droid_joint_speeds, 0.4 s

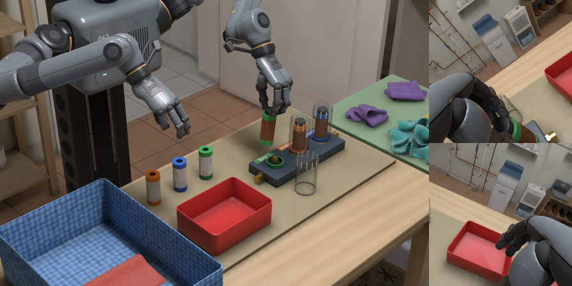R joints 59 77 -34 115 -104 76 -121, 526 -132 1084, 1 26 -97, 100 -5 0, 64, tips 17 7 124, 27 87 125, 6 87 124, -13 40 67. L joints 124 77 -120 125 75 -48 81, 584 143 1052, 0 -9 -100, -100 -1 0, 19, tips 15 -29 123, 25 -64 125, 6 -65 124, -13 -41 59. Torso joints 612. Base. Camera 1738 -1019 1990, -64 54 -54, 65 76 -1

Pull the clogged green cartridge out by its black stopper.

[-0.21, -0.24, 0.13, 0.23, -0.18, -0.53, 0.91, 0.34, 0.000, 0.000, 0.000, 0.000, 0.000, 0.000, 0.000, 0.000, 0.000, 0.000, 0.000, 0.000, -0.09, 0.54, 0.16, 0.29, 0.76, 0.92, -0.33, 0.96, 0.000, 0.000, 0.000, 0.000, 0.000, 0.000, 0.000, 0.000, 0.000, 0.000, -0.002, -0.004, -0.001, 0.000, 0.000, 0.000]
